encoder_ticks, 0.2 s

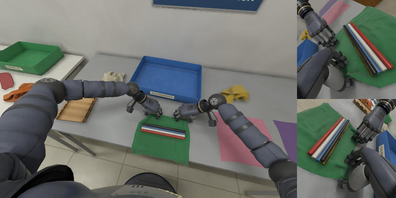R joints 33 35 -45 90 77 -70 -57, 483 -129 15, 0 0 -100, 4 100 0, 49, tips 15 17 124, 21 81 126, 4 81 125, -13 79 122, -28 80 110. L joints 69 34 -100 87 104 -40 -54, 482 58 14, 0 -1 -100, 4 100 -1, 36, tips 16 -27 123, 21 -78 125, 4 -78 124, -13 -78 122, -28 -79 109. Torso joints 787. Base. Head 10 52. Camera 123 13 641, 61 11 -79, 17 -98 0
2423,2446,1533,3070,2922,1248,1403,49,15,17,124,21,81,126,4,81,125,-13,79,122,-28,80,110,2828,2436,913,3036,3237,1588,1430,36,16,-27,123,21,-78,125,4,-78,124,-13,-78,122,-28,-79,109,787,0,0,2048,2162,2641

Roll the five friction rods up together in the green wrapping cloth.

2424,2442,1530,3067,2917,1248,1406,21,16,37,120,21,69,124,4,74,124,-13,75,122,-28,77,110,2827,2431,910,3030,3233,1587,1432,20,16,-34,122,21,-68,124,4,-72,125,-13,-72,122,-28,-74,109,786,0,0,2048,2163,2640
